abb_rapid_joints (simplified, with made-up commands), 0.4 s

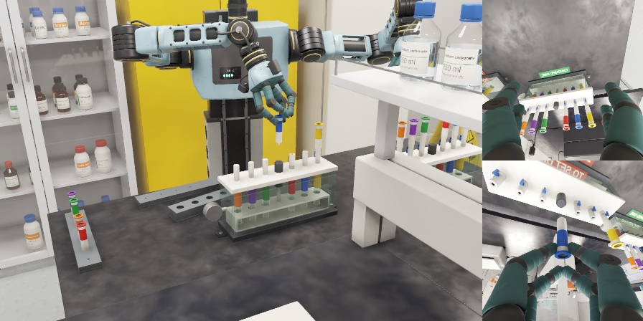R joints 105 26 -92 95 85 -65 -53, 557 15 288, 46 34 -82, -59 81 1, 10, tips 19 -13 130, 19 13 130, -19 6 128, -19 -5 128. L joints 128 107 -95 121 93 -108 -75, 340 462 292, 26 0 -97, 0 100 0, 112, tips 19 66 131, 19 -66 131, -19 -66 131, -19 66 131. Torso joints 687. Base. Camera 1608 -273 615, -91 16 -38, 18 98 -3
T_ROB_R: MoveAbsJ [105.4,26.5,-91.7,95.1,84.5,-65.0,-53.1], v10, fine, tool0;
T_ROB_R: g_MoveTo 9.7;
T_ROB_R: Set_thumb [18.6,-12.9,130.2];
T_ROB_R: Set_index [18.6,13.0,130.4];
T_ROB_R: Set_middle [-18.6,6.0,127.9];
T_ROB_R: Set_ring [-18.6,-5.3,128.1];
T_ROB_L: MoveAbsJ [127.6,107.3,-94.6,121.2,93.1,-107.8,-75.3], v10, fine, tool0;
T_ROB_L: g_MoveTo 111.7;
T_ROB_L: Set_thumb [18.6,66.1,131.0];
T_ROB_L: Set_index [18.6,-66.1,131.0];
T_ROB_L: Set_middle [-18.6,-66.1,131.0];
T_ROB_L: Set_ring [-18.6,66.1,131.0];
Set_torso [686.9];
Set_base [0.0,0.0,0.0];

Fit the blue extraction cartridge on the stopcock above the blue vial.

T_ROB_R: MoveAbsJ [103.8,15.3,-92.2,89.9,82.8,-62.6,-51.2], v200, fine, tool0;
T_ROB_R: g_MoveTo 0.0;
T_ROB_R: Set_thumb [18.6,-1.7,125.9];
T_ROB_R: Set_index [18.6,-4.6,122.8];
T_ROB_R: Set_middle [-18.6,-4.9,122.7];
T_ROB_R: Set_ring [-18.6,5.4,122.9];
T_ROB_L: MoveAbsJ [127.6,107.2,-94.6,121.3,93.2,-107.8,-75.1], v10, fine, tool0;
Set_base [-0.2,-0.1,0.0];
